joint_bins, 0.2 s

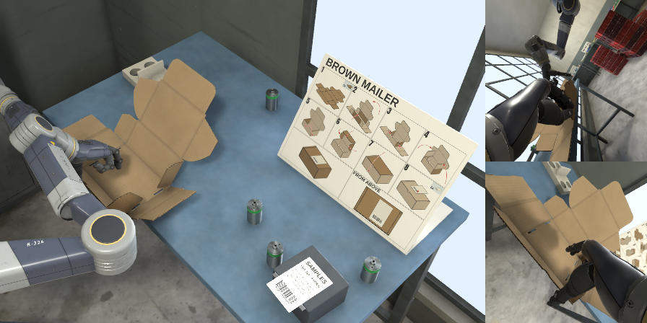R joints 17 85 -85 101 52 -92 62, 481 -18 883, -2 -20 -98, 97 24 -7, 96, tips 15 -12 123, 24 106 124, 6 106 125, -10 41 66, -21 39 60. L joints 63 36 -50 78 109 -100 -103, 448 201 842, 29 -67 -68, 25 74 -62, 0, tips 15 -40 124, 24 -51 125, 6 -51 125, -10 -41 66, -21 -39 60. Torso joints 473. Base. Camera 185 -862 1864, 45 49 -75, 74 -67 0

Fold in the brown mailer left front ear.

115 120 123 109 132 126 136 255 128 128 128 128 128 128 128 128 128 128 128 128 128 128 128 128 124 127 122 128 126 118 1 130 107 118 125 138 123 127 138 122 128 128 126 128 128 126 128 128 128 128
